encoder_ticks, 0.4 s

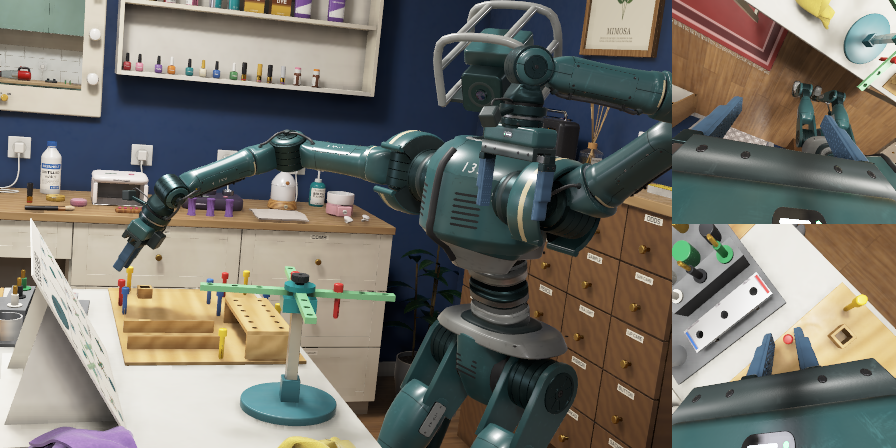R joints 95 65 -117 68 -107 51 -120, 556 -590 109, 36 -35 -86, -71 -71 -1, 28. L joints 13 128 13 114 -45 96 -153, 297 349 418, 0 0 -100, 0 -100 0, 110. Torso joints 411. Base. Camera 1264 1336 603, -54 -82 -17, -84 54 10
3124,2786,717,2824,834,2625,684,28,2194,3507,2192,3348,1541,3139,303,110,411,0,0,2048

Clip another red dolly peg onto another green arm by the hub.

3083,2775,713,2810,826,2586,704,28,2195,3507,2192,3348,1541,3139,303,110,411,0,0,2048
